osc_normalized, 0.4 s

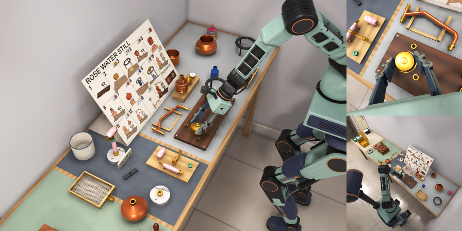R 491 279 53, 41 34 -85, 65 -76 0, 54. Base. Camera 108 1176 1167, 33 -59 -74, -88 -48 -1

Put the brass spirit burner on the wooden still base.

[0.004, 0.003, -0.026, 0.000, 0.000, 0.000, 0.33, 0.000, 0.000, 0.000]
